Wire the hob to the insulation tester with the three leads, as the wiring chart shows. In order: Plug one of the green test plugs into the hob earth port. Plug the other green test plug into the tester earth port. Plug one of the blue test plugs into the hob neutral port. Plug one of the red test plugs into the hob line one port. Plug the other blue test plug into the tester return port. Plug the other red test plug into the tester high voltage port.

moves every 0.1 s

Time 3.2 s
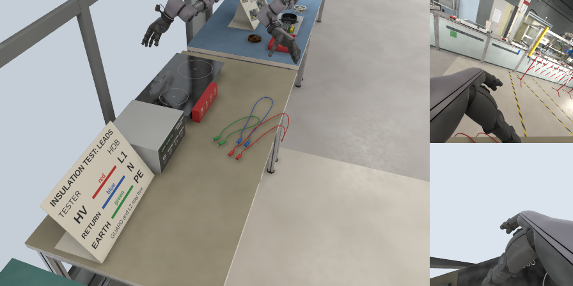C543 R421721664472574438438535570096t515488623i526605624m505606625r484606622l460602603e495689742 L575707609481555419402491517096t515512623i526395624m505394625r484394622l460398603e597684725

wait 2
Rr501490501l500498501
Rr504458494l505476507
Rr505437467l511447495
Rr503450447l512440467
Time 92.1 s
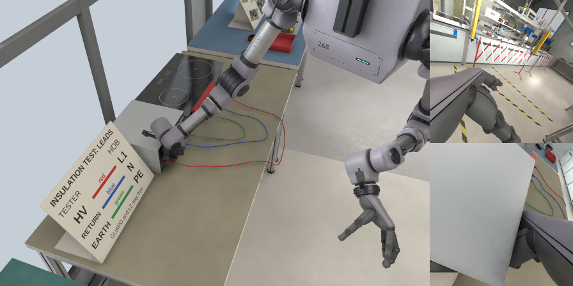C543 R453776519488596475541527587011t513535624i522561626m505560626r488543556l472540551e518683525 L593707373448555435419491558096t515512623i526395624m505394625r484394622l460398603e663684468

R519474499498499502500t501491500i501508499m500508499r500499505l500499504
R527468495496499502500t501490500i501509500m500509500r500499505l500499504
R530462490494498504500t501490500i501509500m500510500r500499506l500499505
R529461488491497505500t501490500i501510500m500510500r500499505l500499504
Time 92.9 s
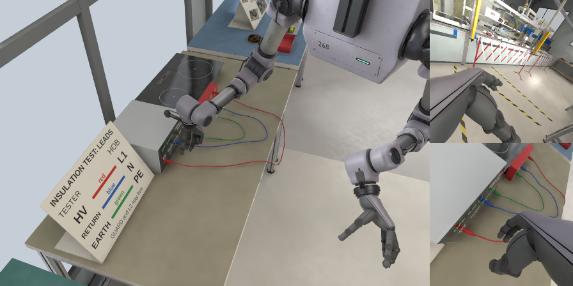C543 R470755513478589459532546583046t515516624i523578625m505578625r489540565l473538559e542686553 L593707373448555435419492558096t515512623i526395624m505394625r484394622l460398603e663684468

R507505497
R503502499
R500500500499500500500
hold
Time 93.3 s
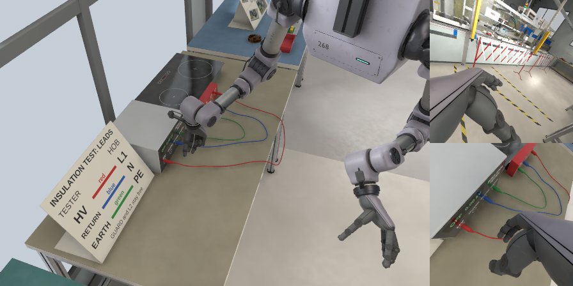C543 R473757512477587455529550582047t515516624i523578625m505578625r489540566l473538559e544686554 L593707373448555435419492558096t515512623i526395624m505394625r484394622l460398603e663684468

hold
hold
hold
hold
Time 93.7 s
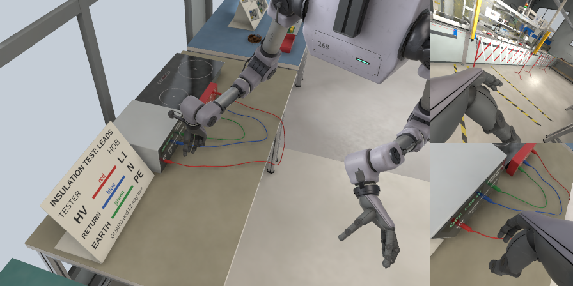C543 R473757512477586455529550581047t515516624i523578625m505578625r489540566l473538559e544686554 L593707373448555435419492558096t515512623i526395624m505394625r484394622l460398603e663684468

hold
hold
hold
hold
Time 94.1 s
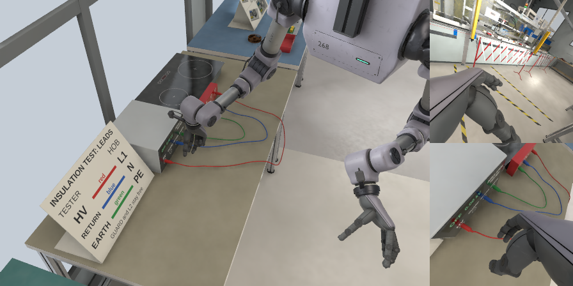C543 R473757512477586455529550581047t515516624i523578625m505578625r489540566l473538559e544686554 L593707373448555435419492558096t515512623i526395624m505394625r484394622l460398603e663684468

done
